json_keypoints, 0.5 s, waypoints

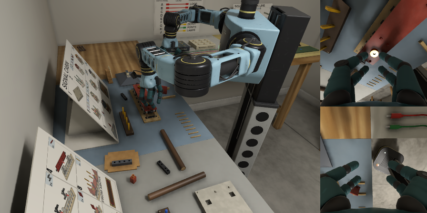R 364 -178 100, 0 0 -100, -89 -46 0, 57, tips 19 -37 119, 19 36 119, -19 36 119, -19 -36 119. L 394 205 70, -14 6 -99, -41 -91 0, 22, tips 18 19 131, 19 -19 131, -19 -19 132, -19 19 131. Base. Camera 282 959 588, 8 -81 -58, -99 -13 4
{"right": {"points": [363.6, -177.5, 220.1, 397.9, -160.0, 100.2, 329.8, -195.3, 100.1], "thumb": [18.6, -36.7, 118.9], "index": [18.6, 36.2, 119.1], "middle": [-18.6, 36.2, 119.2], "ring": [-18.6, -36.2, 118.9]}, "left": {"points": [409.8, 197.4, 189.1, 384.9, 185.7, 70.4, 402.1, 224.1, 70.5], "thumb": [18.5, 19.1, 131.4], "index": [18.6, -19.3, 131.1], "middle": [-18.6, -19.0, 131.6], "ring": [-18.6, 19.1, 131.1]}, "base": [0.0, 0.0, 0.000]}

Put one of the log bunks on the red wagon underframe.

{"right": {"points": [363.7, -177.4, 220.0, 398.0, -160.1, 100.0, 330.0, -195.3, 99.9], "thumb": [18.6, -36.2, 118.8], "index": [18.6, 36.7, 118.8], "middle": [-18.6, 36.6, 118.7], "ring": [-18.6, -36.5, 118.7]}, "left": {"points": [411.5, 196.5, 188.2, 387.8, 194.7, 69.7, 404.6, 218.3, 69.5], "thumb": [18.5, 14.3, 131.5], "index": [18.6, -11.7, 131.2], "middle": [-18.6, -6.8, 131.7], "ring": [-18.6, 9.3, 131.2]}, "base": [0.2, 0.0, 0.000]}
